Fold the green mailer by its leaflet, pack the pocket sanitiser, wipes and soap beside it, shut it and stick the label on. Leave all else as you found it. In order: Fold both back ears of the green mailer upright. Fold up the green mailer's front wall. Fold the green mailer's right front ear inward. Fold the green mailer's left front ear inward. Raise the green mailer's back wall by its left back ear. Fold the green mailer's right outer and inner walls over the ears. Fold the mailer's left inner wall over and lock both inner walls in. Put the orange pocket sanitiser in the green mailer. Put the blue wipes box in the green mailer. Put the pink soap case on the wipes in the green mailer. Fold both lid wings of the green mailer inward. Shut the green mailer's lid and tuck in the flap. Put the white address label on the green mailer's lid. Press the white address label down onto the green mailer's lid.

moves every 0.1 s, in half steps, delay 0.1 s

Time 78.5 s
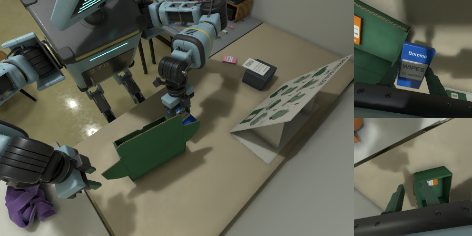C556 R438633289517598513449498586039e357589309 L497652348511599487576500565057e529594421

L414508425500526500500e435504421
L420506431500524500500e437508430
L451506458e460508458
L486500486497504500500
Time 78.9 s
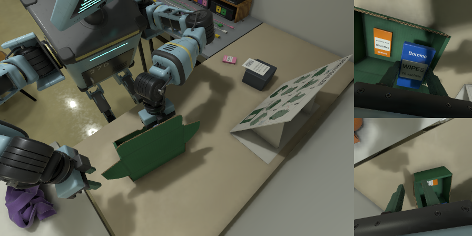C556 R438633289517598513449498586039e357589309 L481653334509599486586500552057e517595407

hold
hold
L499540501
L500580503
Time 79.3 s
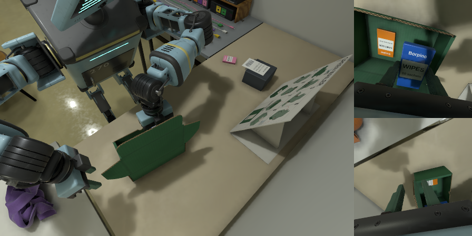C556 R438633289517598513449498586039e357589309 L481656334509598485586500551057e517597407

L501596504e504544496
L501586501
L497564500
L499538501
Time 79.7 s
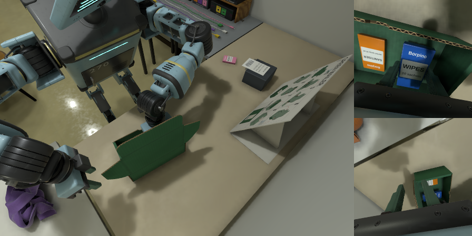C556 R438633289517598513449498586039e357589309 L481675335509598485586500551057e518606406

L500514500
L500504500500500500513
hold
hold
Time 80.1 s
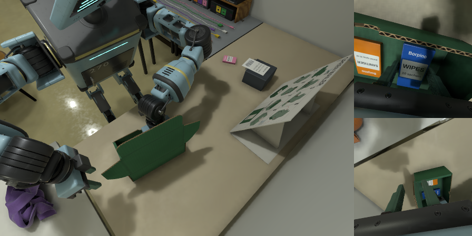C556 R438633289517598513449498586039e357589309 L481676335509598485586500551070e517607406

hold
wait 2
L501454499
L504408501
L513390513500498500500e512436520
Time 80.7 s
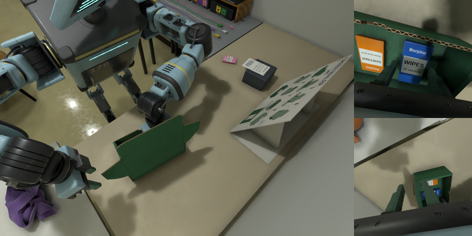C556 R438633289517598513449498586039e357589309 L482664335509598485586500551070e518603407

L527400526501496501500
L555430550503490503500
L576464571503486503500
L585488585503486503500e562490585
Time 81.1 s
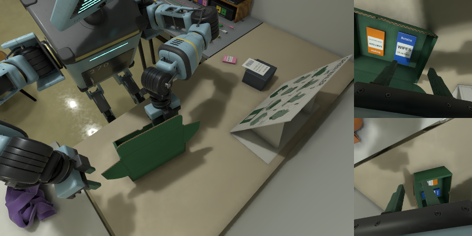C556 R438633289517598513449498586039e357589309 L493651345508599486582501557070e527594418

L584492586503486503500e558494592
L578496589503486503500e553498598
L572502595504486501500e547506601
L568504599504484501500e539504604
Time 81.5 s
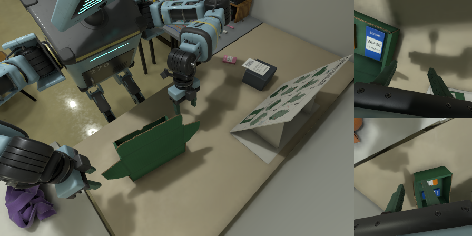C556 R438633289517598513449498586039e357590309 L511650368508599489575501567070e539594440

L567504601504484504500
L565504602504486504500
L565506602503486503500
L564506601503486503500e506514612
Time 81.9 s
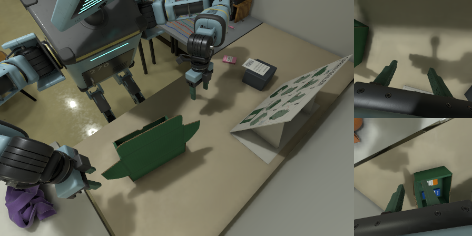C556 R438633289517598513449498586039e357590309 L524651388506599491568502574070e545598465

L564504601504486501500
L564504601504484501500
L565506602503484503500
L567506601503486503500
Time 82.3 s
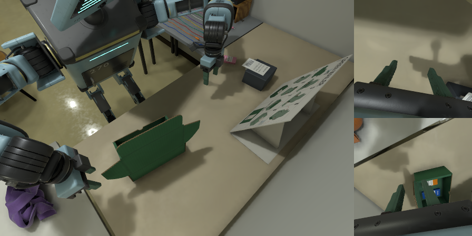C556 R438633289517598513449498586039e357590309 L538652410505600494559502581070e543602489

L567504601504486501500
L567504601504486501500
L565504602503484503500
L565504602503484503500
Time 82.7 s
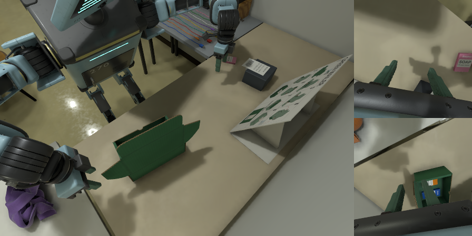C556 R438633289517598513449498586039e357590309 L552654433503600496549502587070e536609509

L564506601503486503500
L563514599504486501500
L563524599504484501500e465520542
Re501502499 L561538595503484503500e471522536
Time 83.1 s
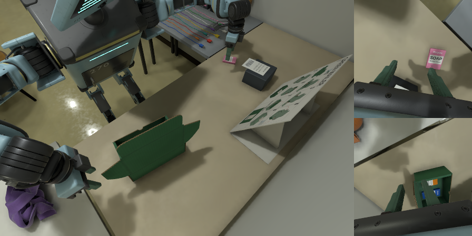C556 R438633289517598513449498586039e357590309 L566657455501600499539501592070e528613521

L554548585503486503500e476518527
L532532550503492500500
L509512517
L501500499
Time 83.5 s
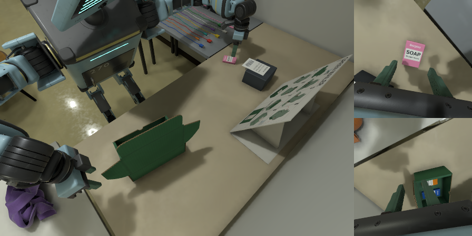C556 R438633289517598513449498586039e357590309 L573664467500600500533500594070e524616525

hold
L499504499
L487532502500504500500
L479560502500506500500
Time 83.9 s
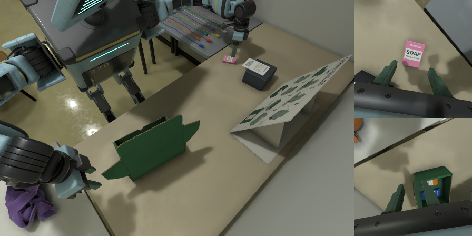C556 R438633289517598513449498586039e357590309 L571668467500600500535500594070e524616525

L482566502
L490554502500502500500
L496530501
L500510500
